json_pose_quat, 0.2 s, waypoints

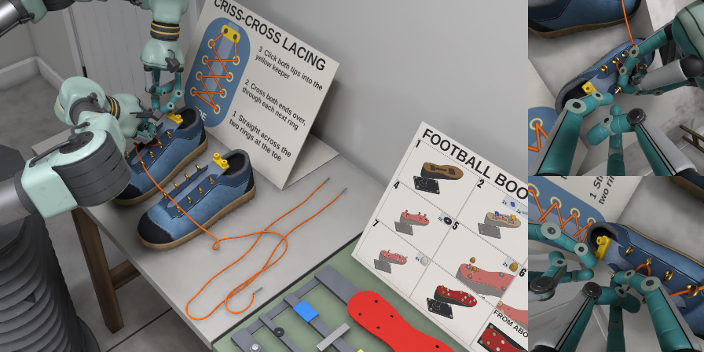R 498 145 112, 51 47 -71, -63 -36 -69, 8, tips 0 24 110, 5 3 145, -5 3 144. L 522 170 141, -24 -31 -92, -77 -52 37, 21, tips 0 -28 102, 12 -7 147, -12 -7 147. Base. Camera 461 -954 1000, 18 69 -70, 97 -26 0
{"right": {"position": [0.498, 0.145, 0.112], "rotation": [0.357, -0.816, 0.438, -0.123], "gripper": 0.008, "thumb": [0.000, 0.024, 0.110], "index": [0.005, 0.003, 0.145], "middle": [-0.005, 0.003, 0.144]}, "left": {"position": [0.522, 0.170, 0.141], "rotation": [0.195, 0.870, -0.450, -0.038], "gripper": 0.021, "thumb": [0.000, -0.028, 0.102], "index": [0.012, -0.007, 0.147], "middle": [-0.012, -0.007, 0.147]}, "base": [0.000, 0.000, 0.000]}

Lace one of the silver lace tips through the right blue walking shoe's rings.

{"right": {"position": [0.499, 0.145, 0.112], "rotation": [0.368, -0.811, 0.436, -0.127], "gripper": 0.015, "thumb": [0.000, 0.024, 0.113], "index": [-0.011, -0.003, 0.134], "middle": [0.011, -0.005, 0.134]}, "left": {"rotation": [0.198, 0.868, -0.453, -0.038], "thumb": [0.000, -0.028, 0.101], "index": [0.012, -0.008, 0.147]}, "base": [0.000, 0.001, 0.000]}
